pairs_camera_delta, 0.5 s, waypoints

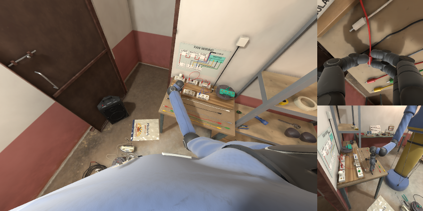R 155 -48 1146, -10 51 85, 57 74 -37, 3, tips 0 -14 159, 15 10 160, -15 13 161. Base. Camera 1734, 0 -53 -85

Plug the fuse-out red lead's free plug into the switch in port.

position x=+1 y=-10 z=-16 rotation rx=+0.0 ry=-0.1 rz=+0.0 grip=-3 thumb thumb_x=+0 thumb_y=+7 thumb_z=-4 index index_x=+0 index_y=-5 index_z=-3 middle middle_x=+0 middle_y=-6 middle_z=-3 | base forward=+0 left=+0 turn_left=+0.0
